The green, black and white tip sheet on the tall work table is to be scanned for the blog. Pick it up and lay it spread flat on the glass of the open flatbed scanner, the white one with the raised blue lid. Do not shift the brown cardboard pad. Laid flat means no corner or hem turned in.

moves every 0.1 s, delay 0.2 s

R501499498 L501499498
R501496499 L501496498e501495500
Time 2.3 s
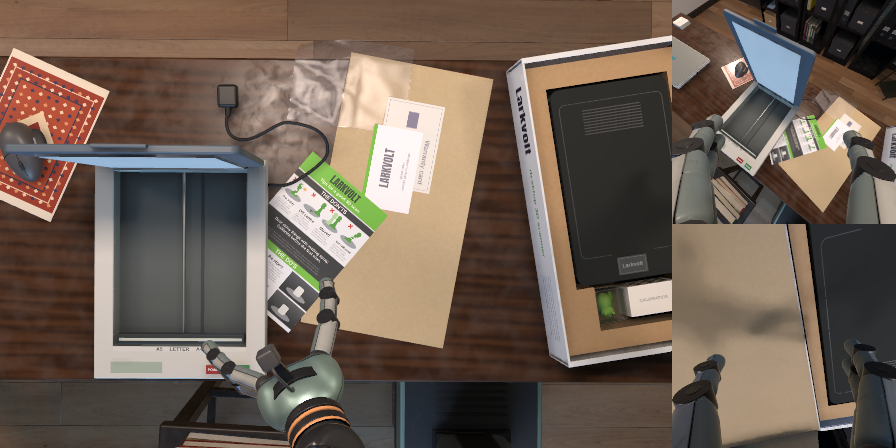C589 R665765277500600500400500500127t500425646i512574647m488574647e666733202 L486692222466579551585503553126t500575645i512426647m488426647e473667123

R501489499e500488501 L501489498e501488500
R501481499e500481501 L501481498e502479500
R501476498e500477501 L501476498e503472499
R501476498e500476501 L501476497e502473500
R501481498e500479500 L501481497e499482502
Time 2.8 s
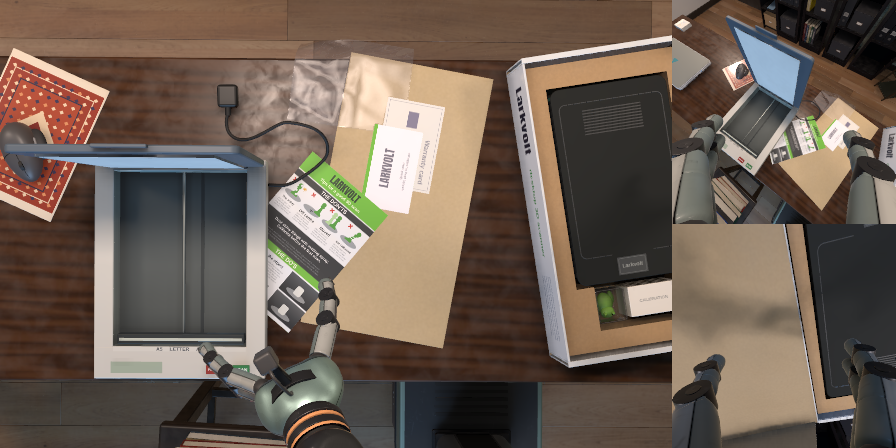C589 R665758277500600500400500500127t500425646i512574647m488574647e666727202 L485685222466579551585503553126t500575645i512426647m488426647e473659122

R501491498e500488500 L502490498e498492503
L501497499e500496501
Le501498500
hold
hold
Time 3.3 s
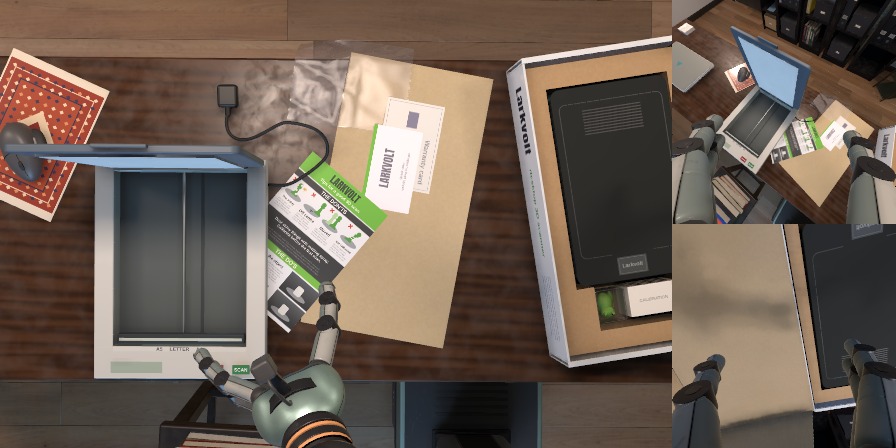C589 R665754277500600500400500500127t500425646i512574647m488574647e666722202 L486681222466579551585503553126t500575645i512426647m488426647e473655123

hold
hold
L502501499499501500500
L503503500498503500500
L504506501497505500500
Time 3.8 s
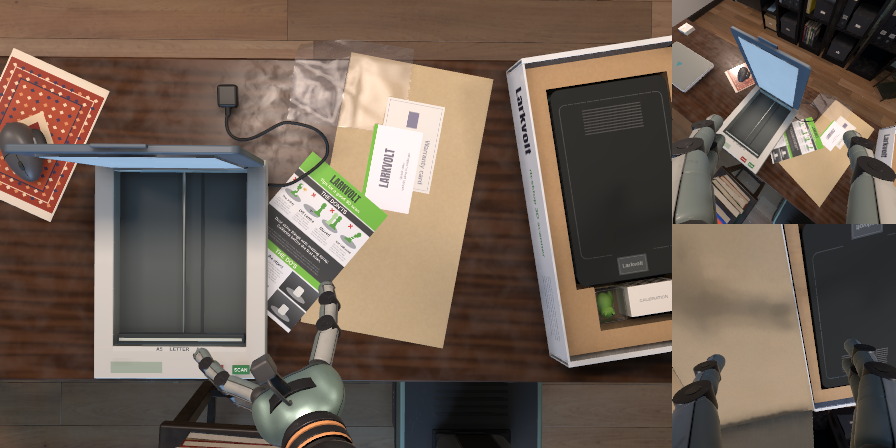C589 R665753277500600500400500500127t500425646i512574647m488574647e666722202 L486681222466580550585503552126t500575645i512426647m488426647e473655123

L506509502497506499500
L507512503496507499500
L508514503495509498500
L509515504494511498500
L510518505493513498500
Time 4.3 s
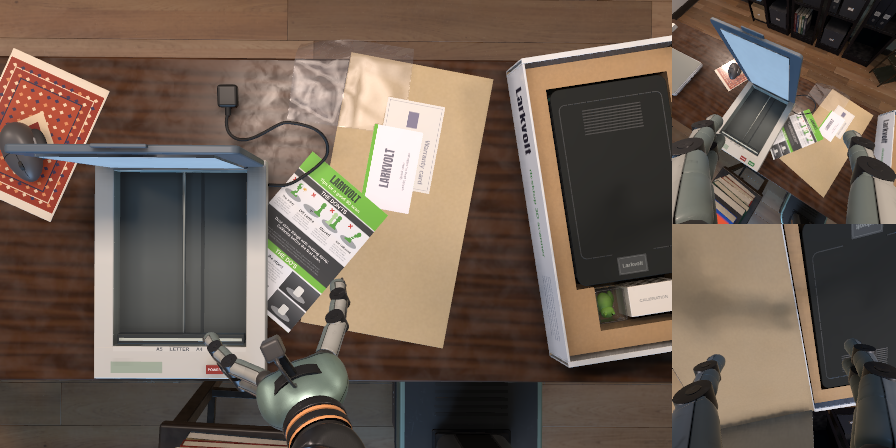C589 R665753277500600500400500500127t500425646i512574647m488574647e666722202 L488686224473583548591505542126t500575645i512426647m488426647e472655125

L511520505493514498500
L513522505493515497500
L514524505494516496500
L514526505494517495500
L514527505494517495500
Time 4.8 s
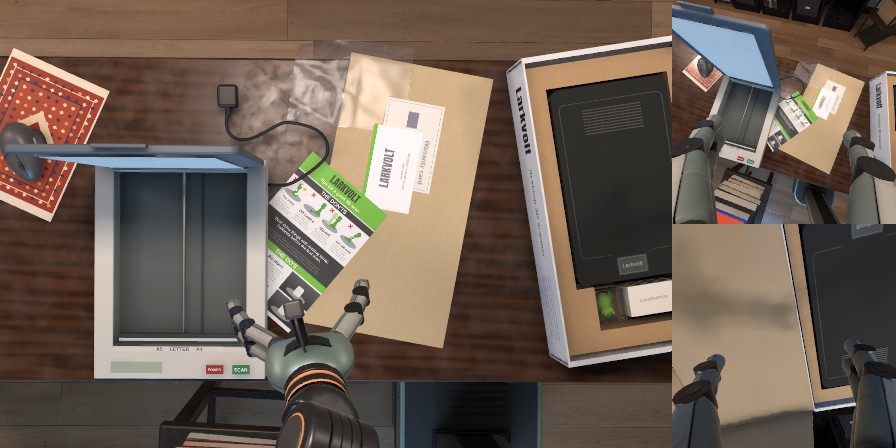C589 R666753277500600500400500500127t500425646i512574647m488574647e666722202 L495698228490590542599504516126t500575645i512426647m488426647e473655129

L514528505495518495500
L515528505497518494500
L515528505498518493500
L514529504499518493500
L513530504500518493500
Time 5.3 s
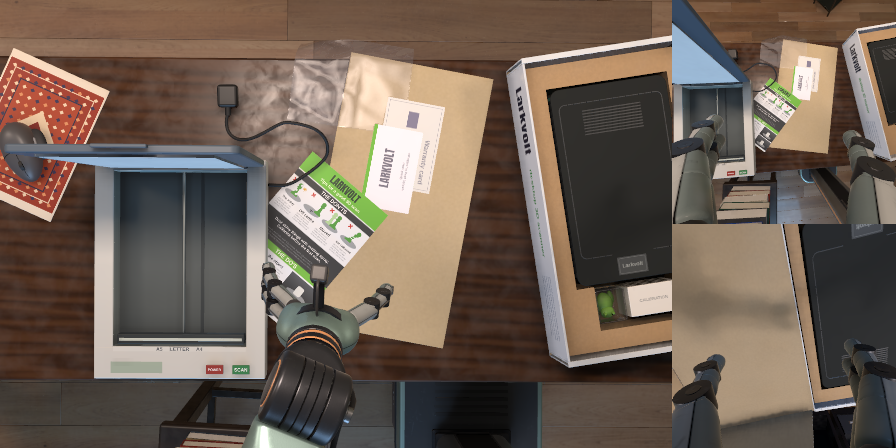C589 R665753277500600500400500500127t500425646i512574647m488574647e666722202 L502714232512593534598493483126t500575645i512426647m488426647e472656135

L512531505501517492500
L510531505503515492500
L510532507506514492500
L512531509509511491500
L516528514514507487500
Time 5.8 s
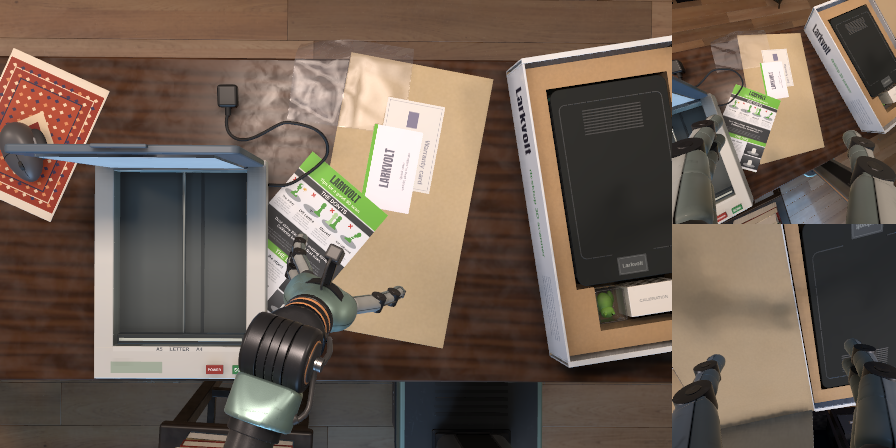C589 R665753277500600500400500500127t500425646i512574647m488574647e666722202 L509731236535589530587481455126t500575645i512426647m488426647e472660142

L518520519517499484500
L515512522519492483500
L509506522518486484500
L502504520516482485500
L493506517514478487500
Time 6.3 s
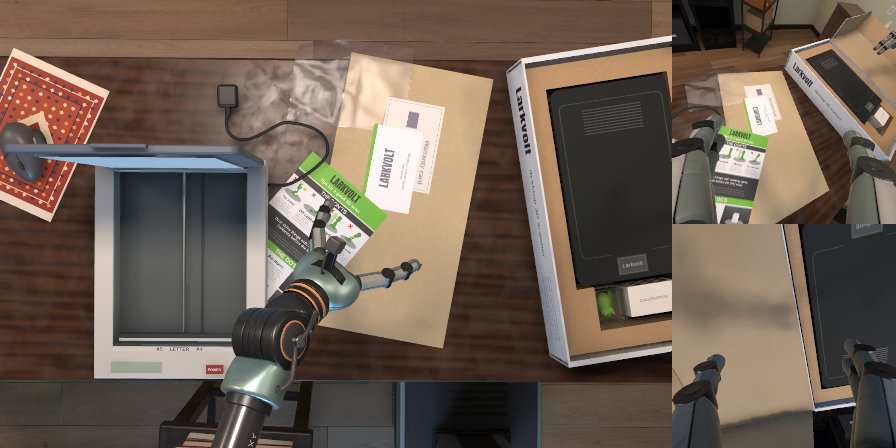C589 R665753277500600500400500500127t500425646i512574647m488574647e666722202 L516741248553564555583473452126t500575645i512426647m488426647e469671143

L483510513511475490500
L475514508508474493500
L470520501504473495500e498524489
L466527493501472497500e499525487
L461535485496471499500e500526486
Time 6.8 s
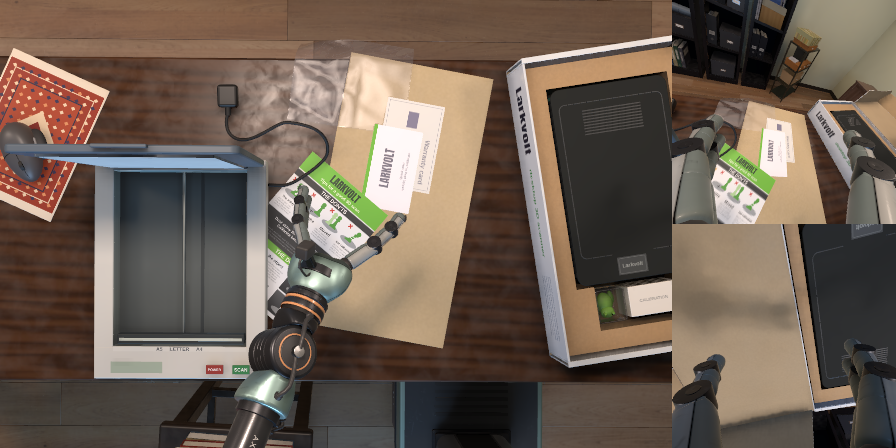C589 R665753277500600500400500500127t500425646i512574647m488574647e666722202 L506747256531544584592464485126t500575645i512426647m488426647e467685138

L462538477493471499500e501525485
L466536471491472498500e502523486
L470533468491472497500e503523485
L475526469492472494500e505525485
L482517473496471490500
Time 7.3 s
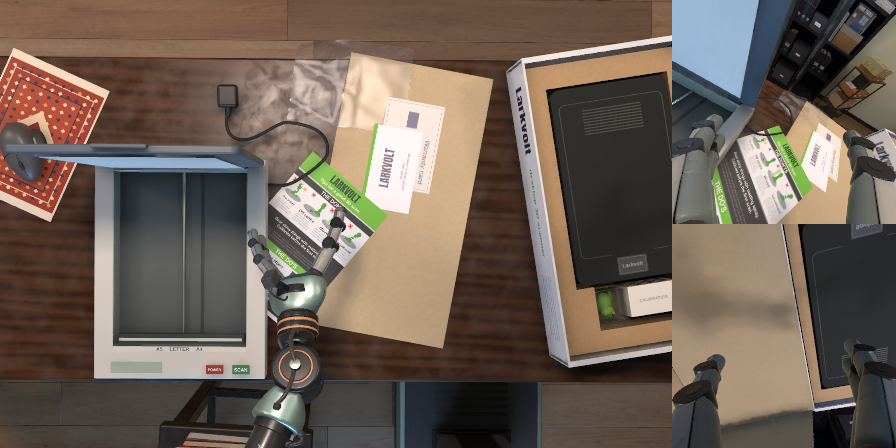C589 R665753277500600500400500500127t500425646i512574647m488574647e666722202 L486768245488554583585462537126t500575645i512426647m488426647e468699130

L487506479501470487500
L491499484506469484500
L494494488509469483500
L497492489511469482500
L500492489512471483500
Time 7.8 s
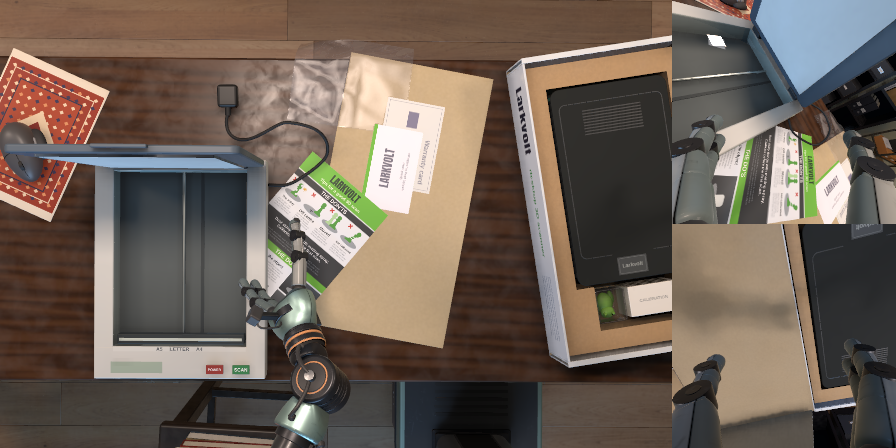C589 R665753277500600500400500500127t500425646i512574647m488574647e666722202 L478772235461559571542443571126t500575645i512426647m488426647e472713123

L502492490511474485500
L503493490510475486500
L504493490510477487500
L505494489509479487500
L506495490508481488500
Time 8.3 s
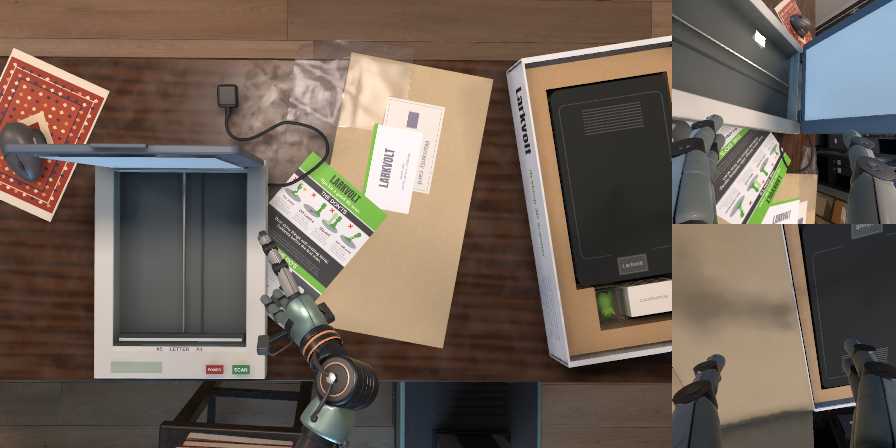C589 R665753277500600500400500500127t500425646i512574647m488574647e666722202 L478769230446560559488425565126t500575645i512426647m488426647e480727122

L506496491507483490500
L506497492506485492500
L505496493505488493500
L505497494505490494500
L504497494504492496500
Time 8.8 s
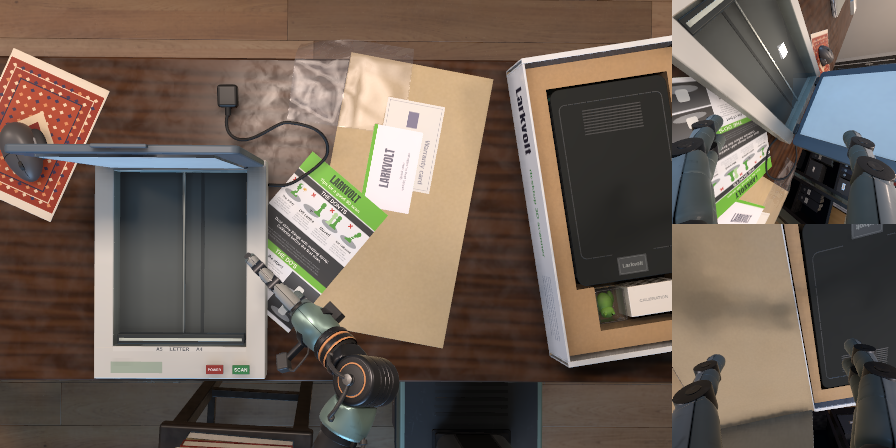C589 R665753277500600500400500500127t500425646i512574647m488574647e666722202 L481768226441563550457423547126t500575645i512426647m488426647e485735123

L503498495502494497500
L502498497501496498500
hold
hold
hold
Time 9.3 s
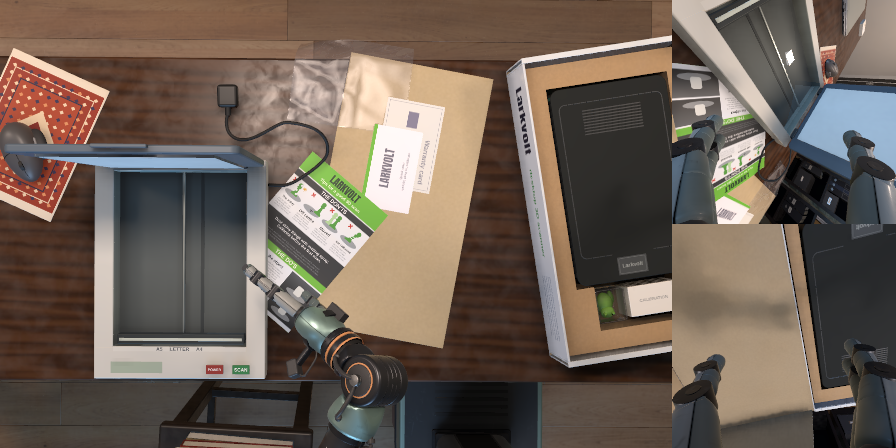C589 R665753277500600500400500500127t500425646i512574647m488574647e666722202 L482767224439565547449424539126t500575645i512426647m488426647e488738123

hold
L500498498
L501497497
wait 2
L500500499t500499500i500501500m500501500
L499505500t500496501i500503501m500503501
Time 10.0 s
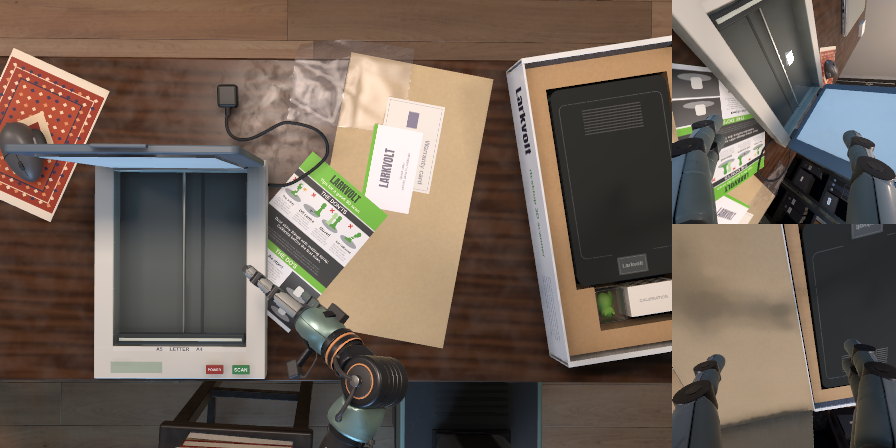C589 R665753277500600500400500500127t500425646i512574647m488574647e666722202 L482767224439564547449424540126t500575645i512426647m488426647e487738123

L497512501500500499500t500486505i500511504m500511504
L493520503499500498500t500496500i500505500m500505500
L490525506t500498499
R501499499 L489528507499500498500
L491527506499500498500t500498499i500501499m500501499
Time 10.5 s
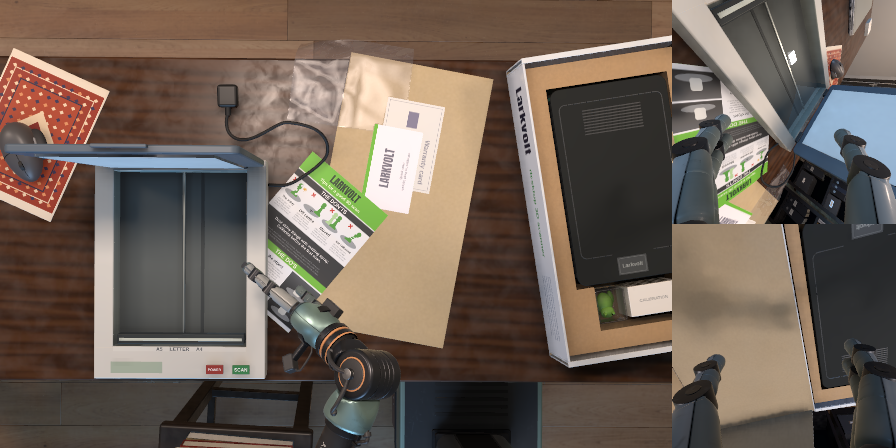C589 R665753277500600500400500500127t500425646i512574647m488574647e666722202 L479775226441566546448425540117t500567647i512434648m488434648e491741123

L494523504i500503499m500503499
L498518501499501499500t500496499i500504499m500504499
L500514499t500497500i500504500m500504500
L500512499500500500500t500497499i500503500m500503500
L500511499t500494501i500506501m500506501
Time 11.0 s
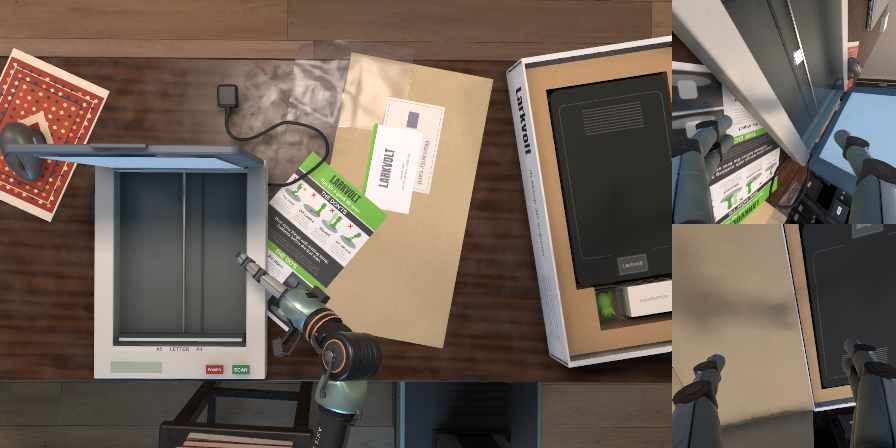C589 R666753277500600500400500500127t500425646i512574647m488574647e666722202 L476788228443568545446427542110t500564646i512437646m488437646e496746123

L501509499t500484502i500515502m500515502
L501505499t500499501i500503501m500503501
Lt500504499i500496499m500496499
hold
hold
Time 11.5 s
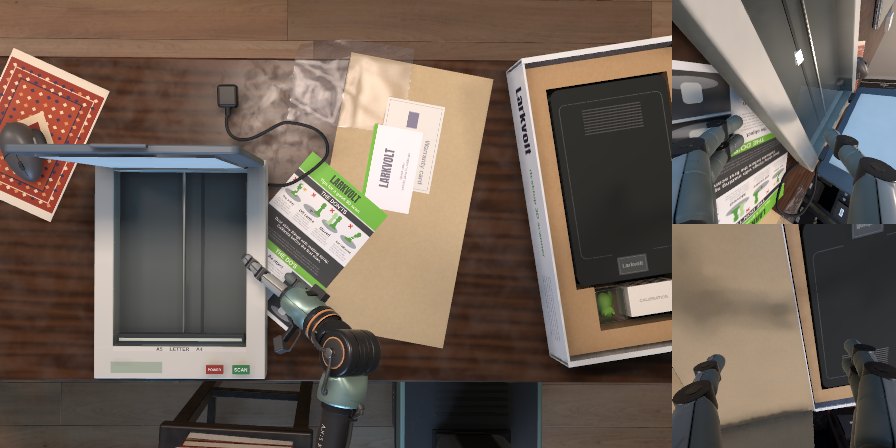C589 R666753277500600500400500500127t500425646i512574647m488574647e666722202 L476792228442568545446427542097t500558647i512444648m488444648e499749123

L500498493500501501500
L500498487501502501500
L499498480502503501500
L498498473502503502500
L498498466502505503500
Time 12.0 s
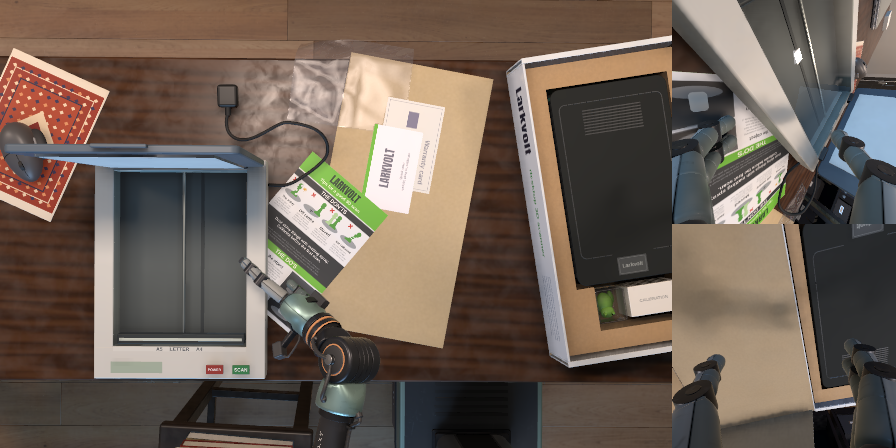C589 R666753277500600500400500500127t500425646i512574647m488574647e666722202 L476792224443567547448426542105t500561646i512439646m488439646e495744118

L502498461502506503500
L512498462502506502500
L523499466502505502500
L531499471502504502500
L536498474501504501500
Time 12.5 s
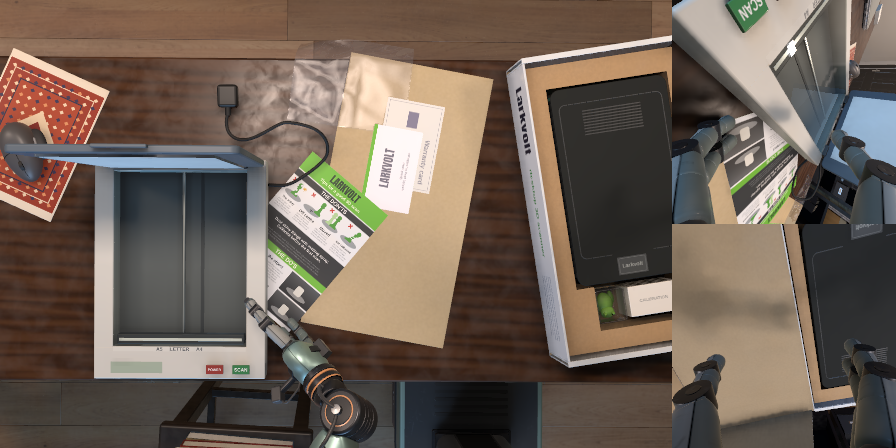C589 R665753277500600500400500500127t500425646i512574647m488574647e666721202 L480791206445563555456422544105t500562646i512439646m488439646e484727105

L537498476501504501500
L535499478502504502500
L530499481
L525498484501502501500
L519499488501502501500
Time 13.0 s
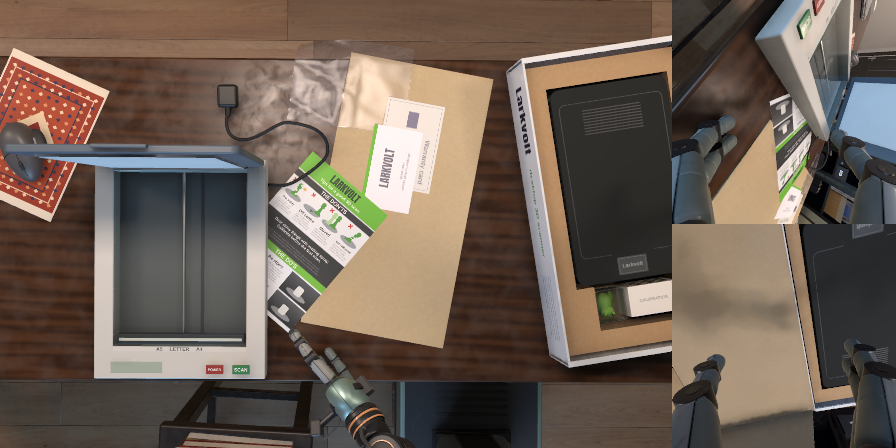C589 R666753277500600500400500500127t500425646i512574647m488574647e666721202 L498791194447560560460420545105t500562646i512439646m488439646e504736086

L512499492
L506500495500501500500
hold
hold
hold
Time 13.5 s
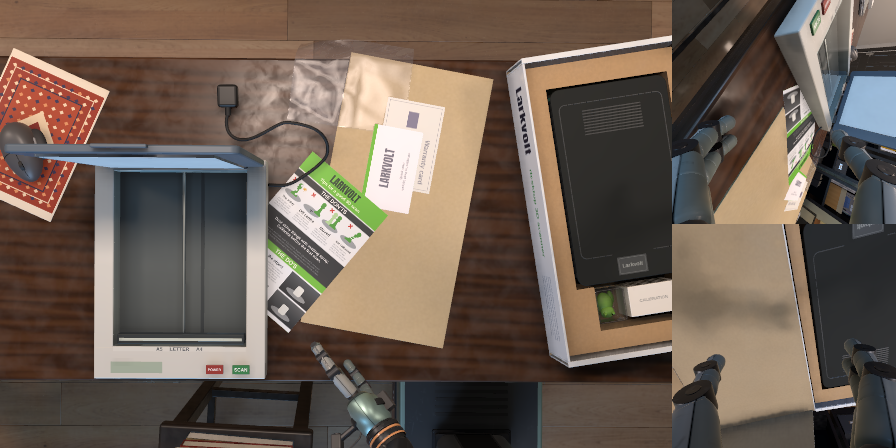C589 R666753277500600500400500500127t500425646i512574647m488574647e666721202 L504791191448559562462419545105t500562646i512439646m488439646e514738080

hold
hold
L500495501t500496500i500503500m500503500
L498491503t500487501i500509501m500509501
L495488508t500495500i500505500m500505500
L491487514500499499500t500493501i500507501m500507501
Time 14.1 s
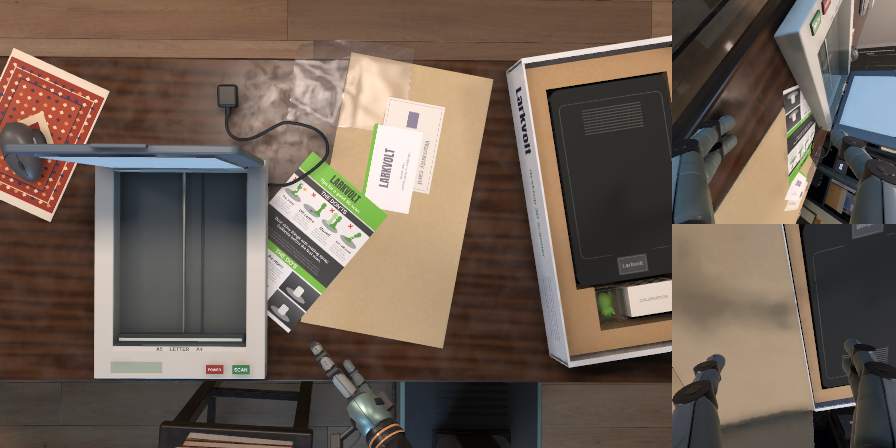C589 R666753277500600500400500500127t500425646i512574647m488574647e666721202 L503790191448559562462419545102t500560646i512441646m488441646e512737081

L484492523499496498500t500479499i500518500m500518500
L477499531498494498500t500499500i500504500m500504500
L473502537497493497500t500504499i500502499m500502499
L472502539496492497500t500507499i500500499m500500499
L474502536497492497500t500501499
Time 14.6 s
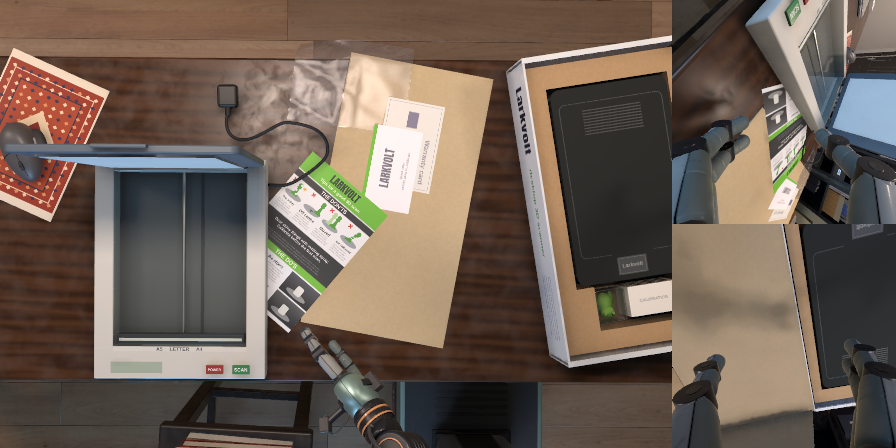C589 R666753277500600500400500500127t500425646i512574647m488574647e666721202 L495787203446562557457421544073t500545647i512454647m488454647e498740098

L476502533498493497500t500496500i500505500m500505500
L481502526498495498500t500494500
L485502521498496498500
L489505514499497499500
L493507508499498500500t500498500i500504500m500504500
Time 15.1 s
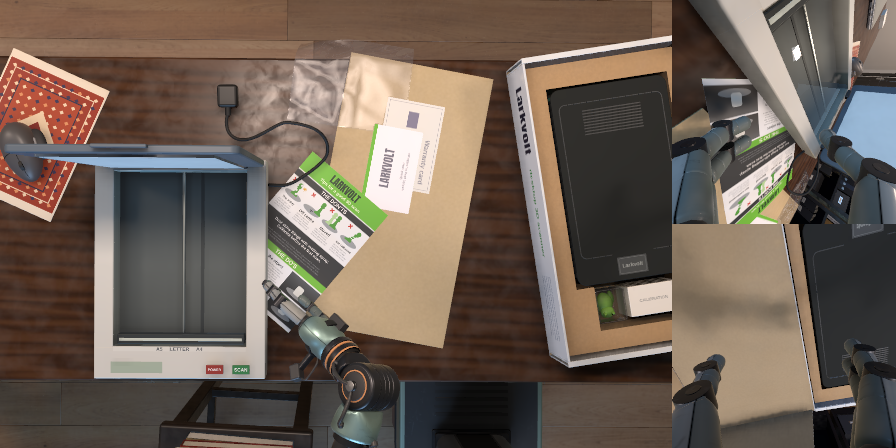C589 R666753277500600500400500500127t500425646i512574647m488574647e666722202 L482789221443567547448426543072t500546646i512457647m488457647e497746117

L497509503t500490499i500509499m500509499
L500510501t500497500i500502500m500502500
L501511499t500501500i500497500m500497500
L501509498
L501505498
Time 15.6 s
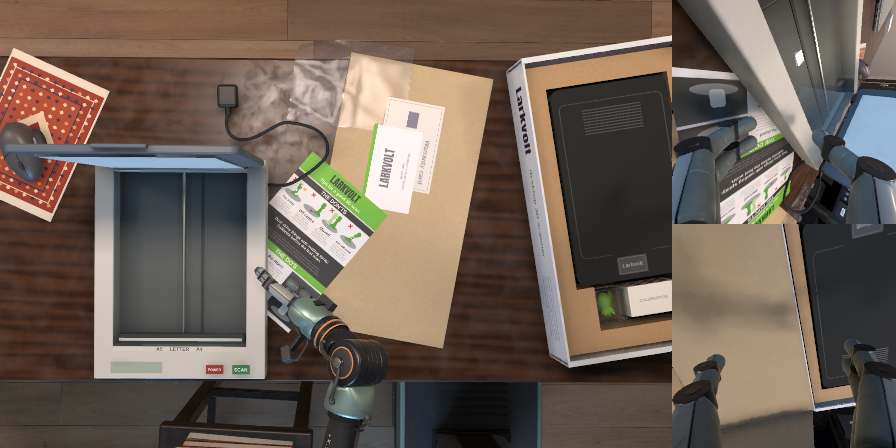C589 R666753277500600500400500500127t500425646i512574647m488574647e666722202 L479794224442568545446427542059t500539645i512462646m488462646e502750119

hold
hold
L500500494
L499501488501501500500
L498500480502503501500
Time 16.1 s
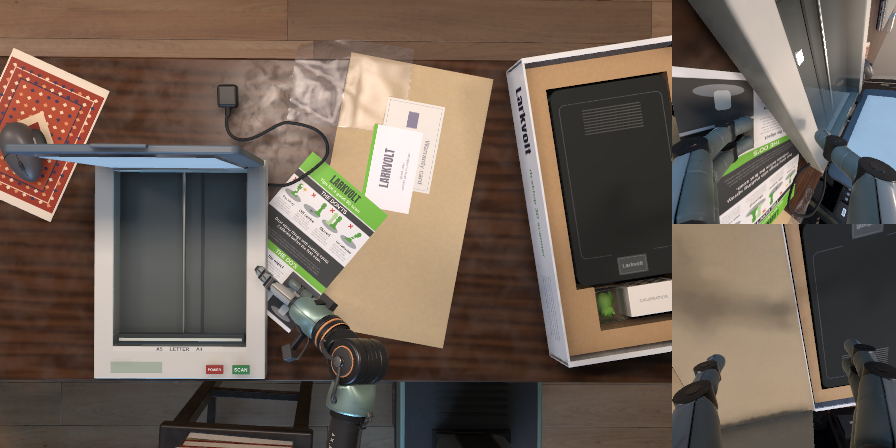C589 R666753277500600500400500500127t500425646i512574647m488574647e666721202 L479796224442568545446427542067t500543646i512459646m488459646e502750118

L498500473502504502500
L498500465502505503500i500497501m500497501
L500500461502506503500
L509499460502506502500i500496501m500496501
L520500463502505502500m500495500
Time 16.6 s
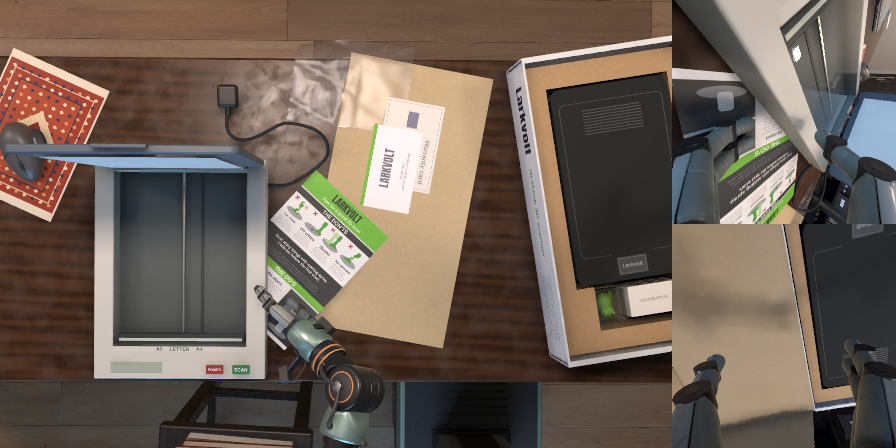C589 R666753277500600500400500500127t500425646i512574647m488574647e666721202 L478796212443565551451424543065t500543646i512460647m488460647e491737105

L530500468502505502500i500495500
L536500472502504502500i500494500m500494500
L537500475502504502500
L534500477501504502500i500493500m500493500
L530500479501503501500m500493500
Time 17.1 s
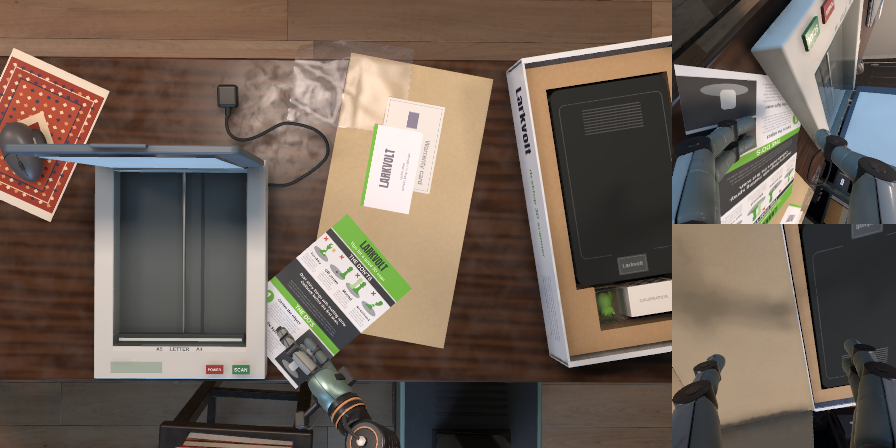C589 R666753277500600500400500500127t500425646i512574647m488574647e666721202 L491796195446561558458421544065t500543646i512460647m488460647e501735088

L524500483501502501500i500493500m500493500
L518501487501502501500m500493500
L512501491i500493500
L506501495
Li500493499m500493499
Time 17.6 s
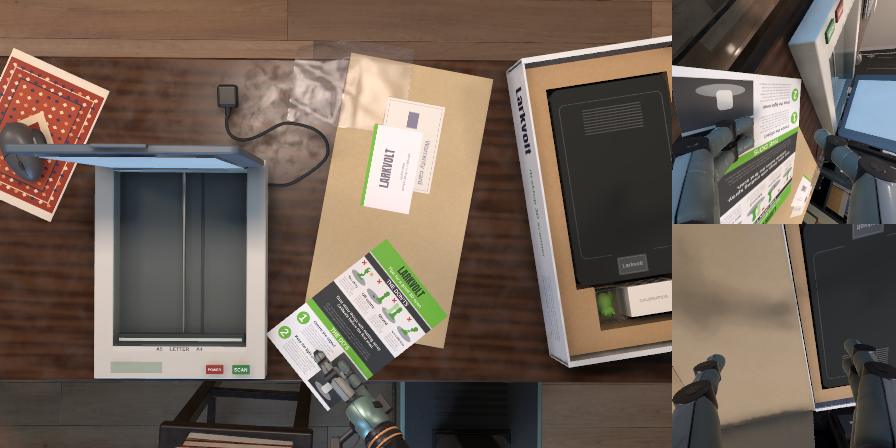C589 R666753277500600500400500500127t500425646i512574647m488574647e666721202 L504795187447559561462419545066t500543646i512459647m488459647e520738076

hold
Lm500493500
L500500498m500493500
L500496498
L501491497t500497500i500500501m500500501
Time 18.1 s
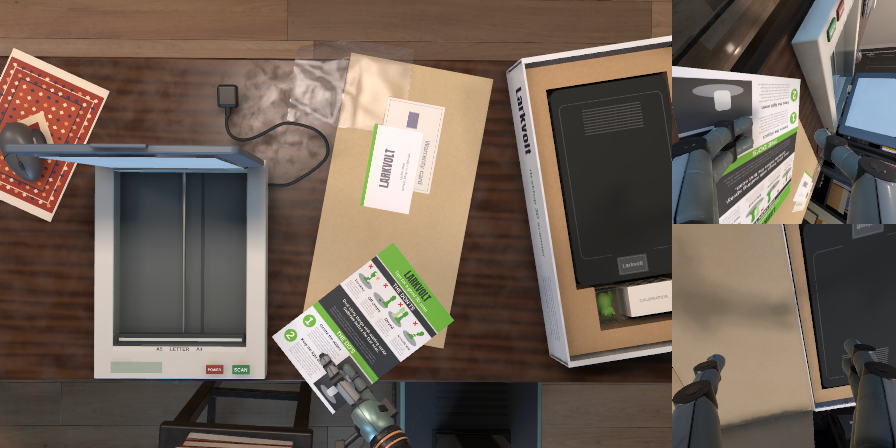C589 R666753277500600500400500500127t500425646i512574647m488574647e666721202 L505795187447559562462419545067t500543646i512458646m488458646e521738076

L502490489501499501500t500496500i500504501m500504501
L504492479502496502500t500497500i500504500m500504500
L507497469503493503500t500496500i500505500m500505500
L509500463504492504500t500495500i500509500m500508500
L509503461504492504500i500505500m500505500
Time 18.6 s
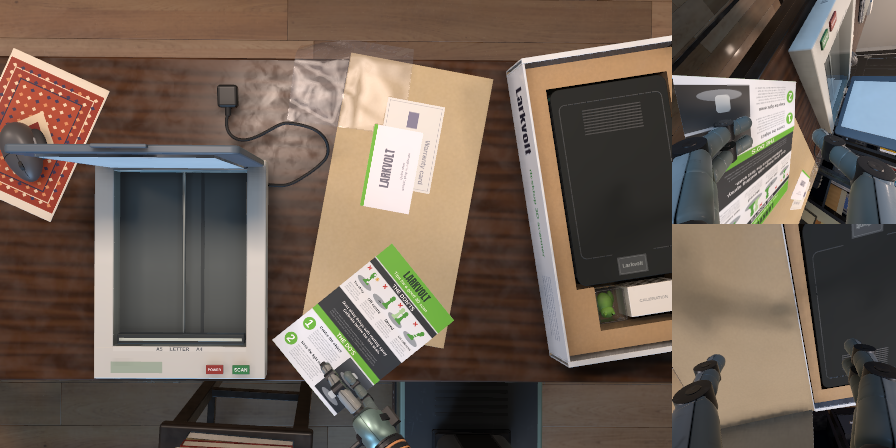C589 R665753277500600500400500500127t500425646i512574647m488574647e666721202 L506792181444557560462418542064t500540646i512458647m488458647e529734069

L508505463504492504500t500495500i500508500m500508500
L506512469503493503500t500495500
L504518477502495502500t500495500i500509500m500505500
L502525487501498500500t500495500i500505500m500505500
L500527496t500495500i500505500m500506500
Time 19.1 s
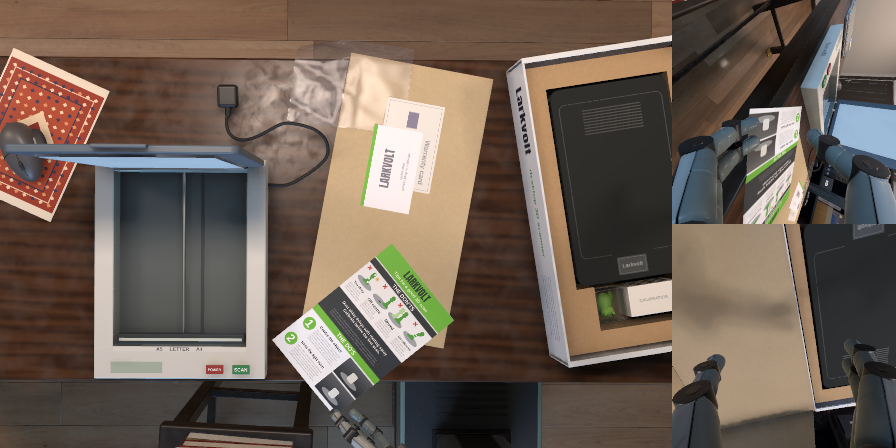C589 R666753277500600500400500500127t500425646i512574647m488574647e666721202 L510796162433550555462413532048t500533646i512467647m488467647e552727062

L496521504t500495500i500505500
L492512511t500496500m500506500
L490505515t500496499m500503499
L490500515t500499500m500502500
L490497515m500501500
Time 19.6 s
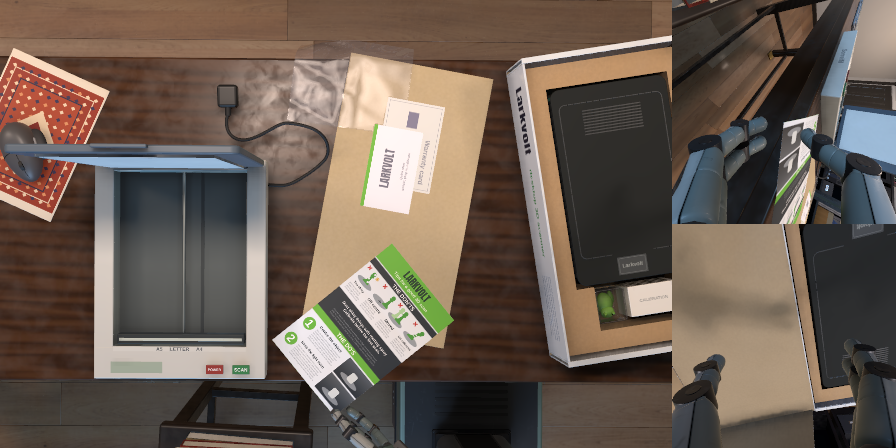C589 R666753277500600500400500500127t500425646i512574647m488574647e666721202 L508806164432549555462413531034t500526646i512475647m488474647e547734066

L491496512t500496500i500504500m500504500
L495496507t500495500i500505500m500505500
L499496501t500495500i500505500m500505500
L500496499t500495500i500505500m500505500
L500496499t500495500i500505500m500505500
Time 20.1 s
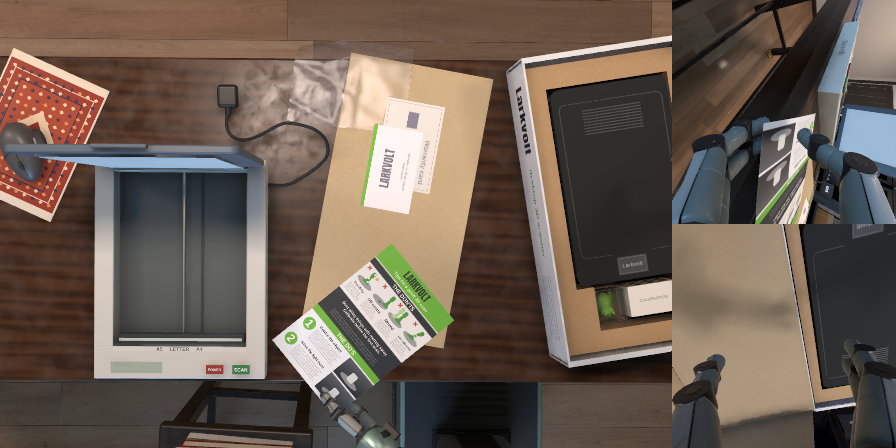C589 R666753277500600500400500500127t500425646i512574647m488574647e666721202 L504805170432550555461413531025t500521645i512479647m488479647e541737069

L500496499t500495500i500505500m500505500
L500497499t500495500i500505500m500505500
L500497499t500495500i500505500m500505500
Lt500495500i500505500m500505500
L500498498t500495500i500505500m500505500
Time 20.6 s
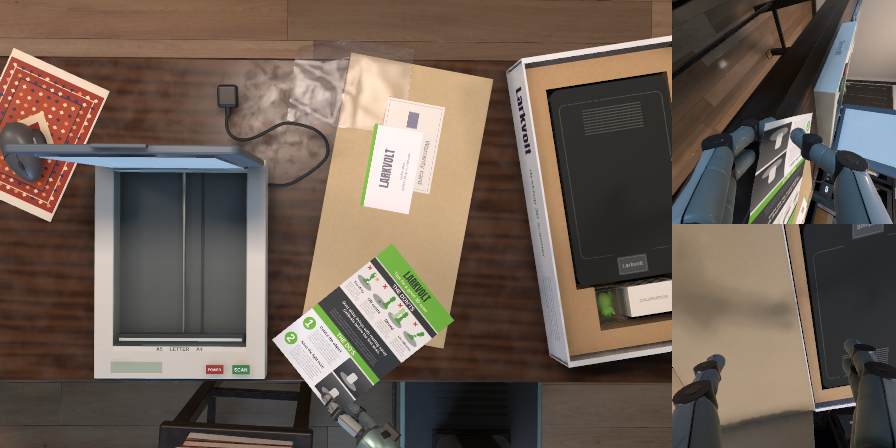C589 R666753277500600500400500500127t500425646i512574647m488574647e666721202 L504804170432550555461413531011t500514645i512486647m488486647e541736069

L500498498t500495500i500505500m500505500
Lt500495500i500505500m500505500
Lt500495500i500505500m500505500
Lt500495500i500505500m500505500
Lt500495500i500506500m500506500
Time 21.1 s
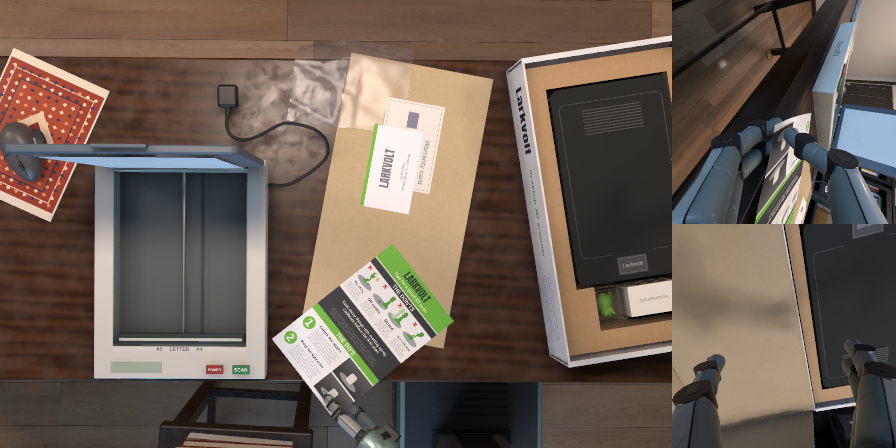C589 R666753277500600500400500500127t500425646i512574647m488574647e666721202 L504803170432550554461413531000t500507645i512493647m488492647e540736068

Lt500497499i500504499m500504499
Lt500494498i500505498m500506498
Lt500492496i500506497m500507497
L500500500
hold
hold
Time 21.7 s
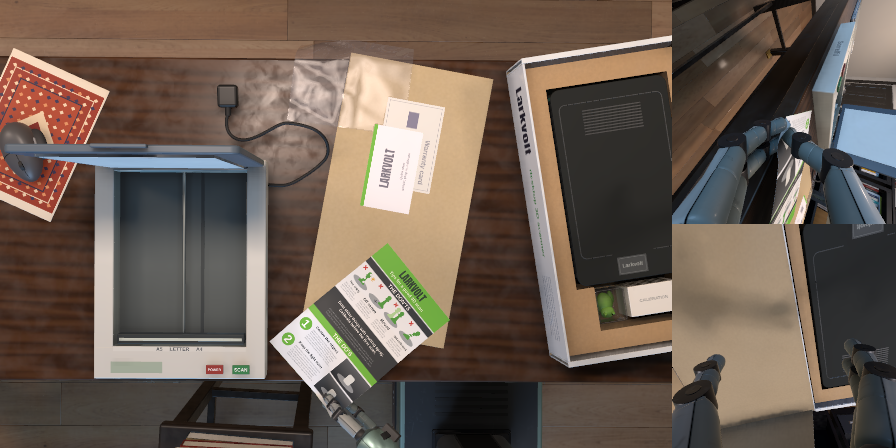C589 R666753277500600500400500500127t500425646i512574647m488574647e666721202 L504803170432550555461413531000t500506647i512495648m488494648e540736068

hold
hold
L501494500501499501500
L501487502502499502500
L501479505503499504500
L500472508505499506500
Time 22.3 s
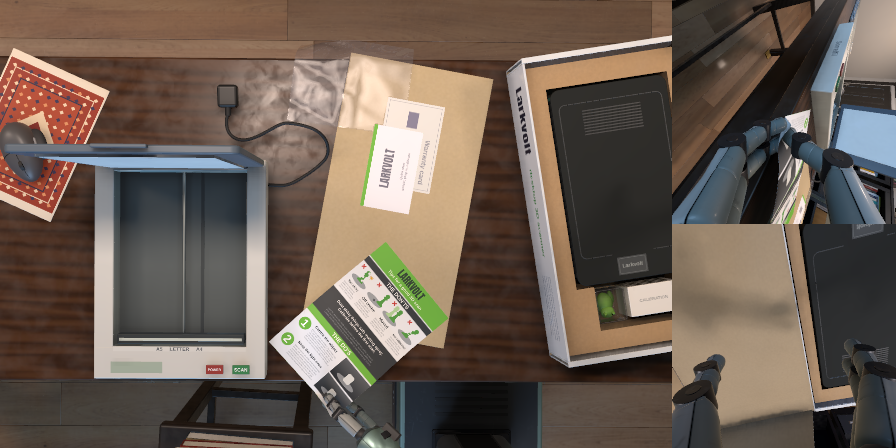C589 R666753277500600500400500500127t500425646i512574647m488574647e666721202 L504801171431548555462412530000t500506646i512495648m488494648e542736068

L500466511506498508500
L498462515507496509500
L496459520506494509500
L493456525505491508500
L491456527505490507500
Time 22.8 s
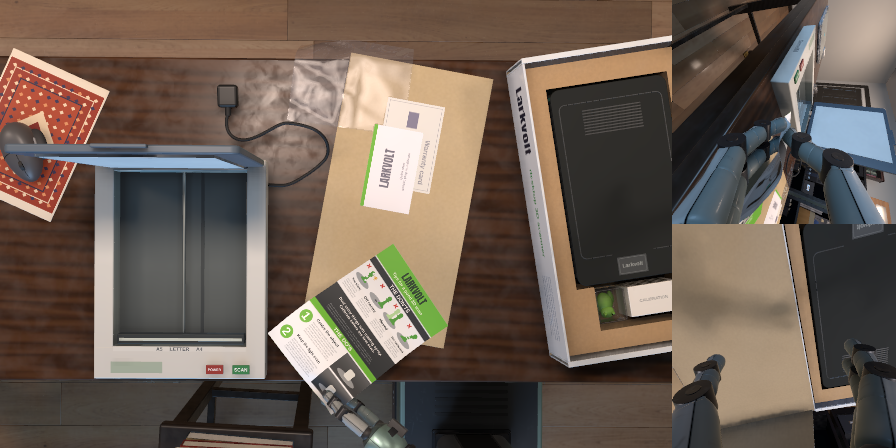C589 R666753277500600500400500500127t500425646i512574647m488574647e666721202 L503783178423533554473405519000t500506646i512495648m488494648e550739071

L490456529505489507500
L490457528504489507500
L489455529504489507500
L489456529503489506500
L488456529501489505500
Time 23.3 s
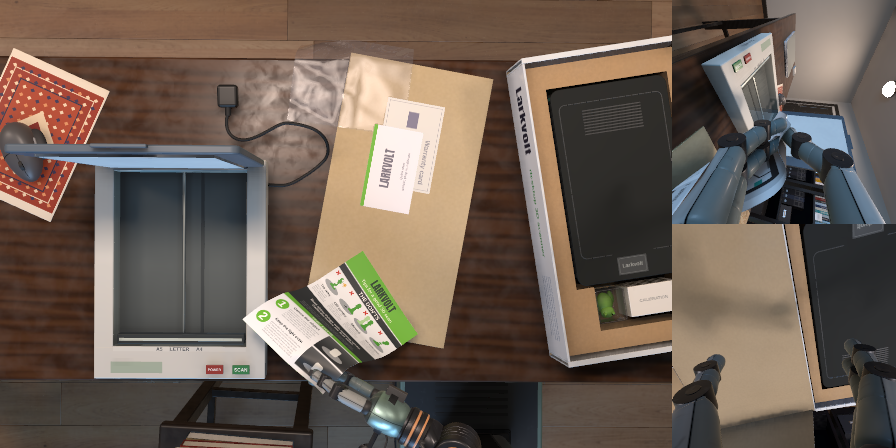C589 R666753277500600500400500500127t500425646i512574647m488574647e666721202 L497759193410518540483402507000t500506646i512495648m488494648e555754091

L488456529501489504500
L487457529501489504500
L483461530501488504500
L477464532501488504500
L469477533501489502500
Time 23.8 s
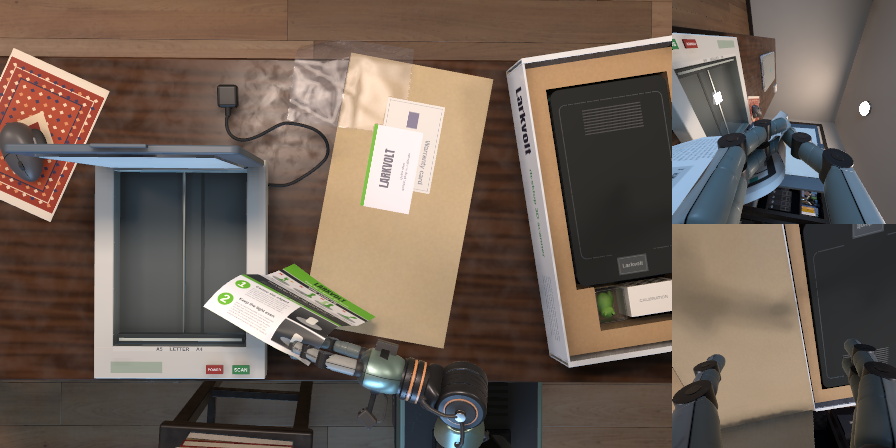C589 R666753277500600500400500500127t500425646i512574647m488574647e666721202 L490737209403510520490401503000t500506646i512495647m488494648e547765125

L461487533501490501500
L456495531501491500500
L456498529500492499500
L456499529500492499500
L457500529500492500500
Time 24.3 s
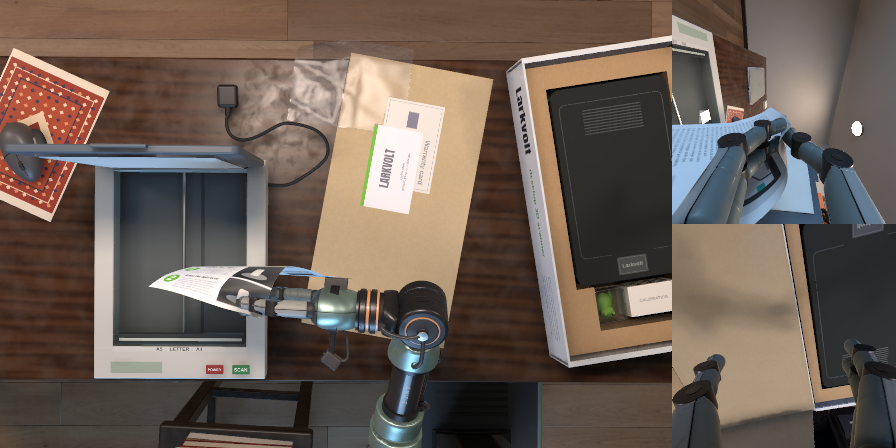C589 R666753277500600500400500500127t500425646i512574647m488574647e666722202 L470731226400508502492400500000t500505646i512495647m488494648e523758152

L460500528500492500500
L463500527501493500500
L469500522501495499500
L475500518500496499500
L483500513500498500500
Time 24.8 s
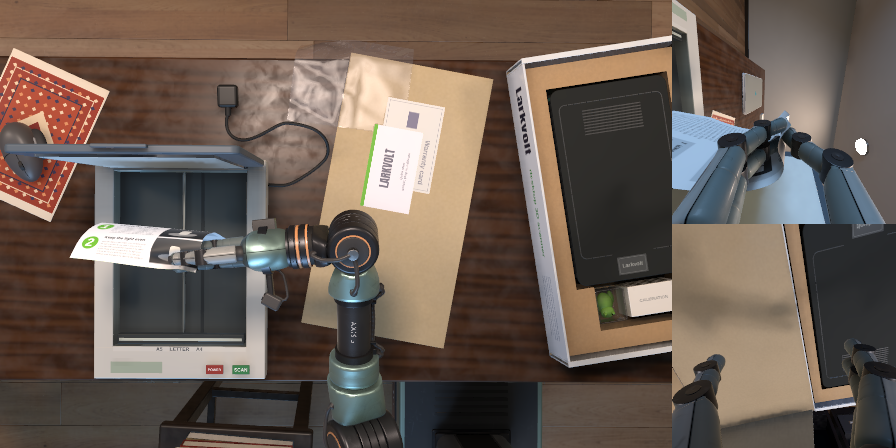C589 R666753277500600500400500500127t500425646i512574647m488574647e666722202 L448731240401509487492400499000t500505646i512495647m488494648e514746171

L490499507500499500500
L495498503
hold
hold
hold
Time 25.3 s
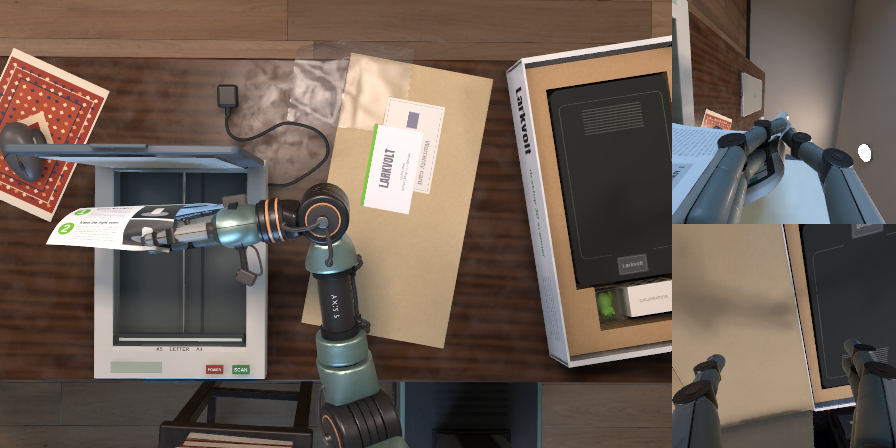C589 R666753277500600500400500500127t500425646i512574647m488574647e666722202 L442731245402509484491400499000t500505646i512495647m488494648e514741176

hold
hold
hold
L502498498
hold
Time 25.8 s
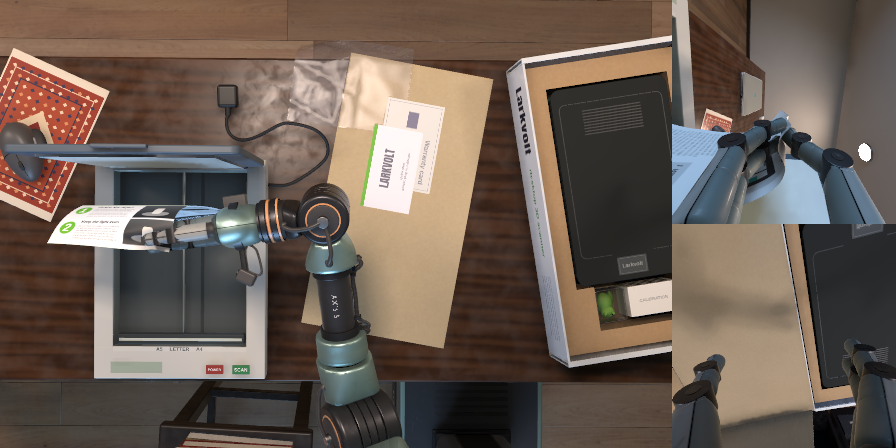C589 R666753277500600500400500500127t500425646i512574647m488574647e666722202 L442731245402509484491400499000t500505646i512495647m488494648e514741176

hold
L501499499
hold
hold
hold
hold
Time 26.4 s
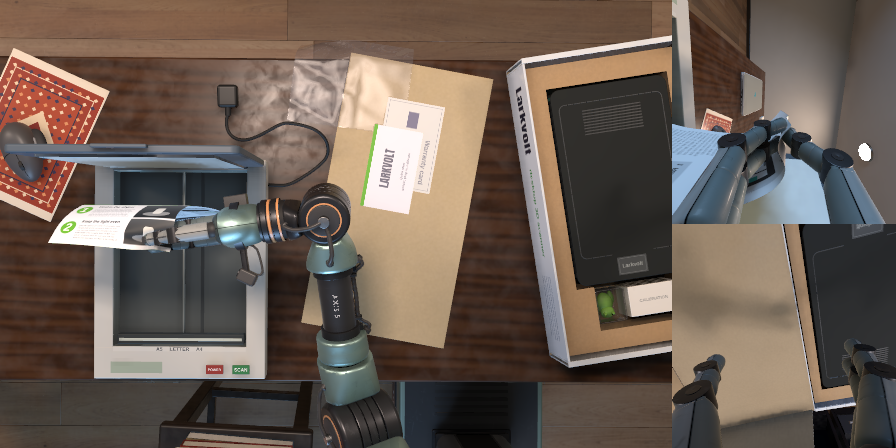C589 R666753277500600500400500500127t500425646i512574647m488574647e666722202 L443731245402509484491400499000t500505646i512495647m488494648e514741176

L500493500
L500487502
L498485506
L497487509
L497489510
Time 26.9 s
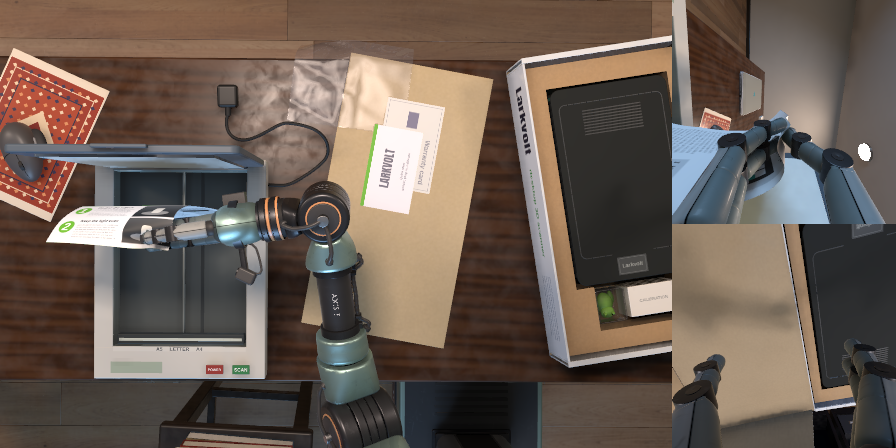C589 R666753277500600500400500500127t500425646i512574647m488574647e666722202 L442728246402509484491400499000t500505646i512495647m488494648e514739179

L497492509
hold
L500497500
hold
hold
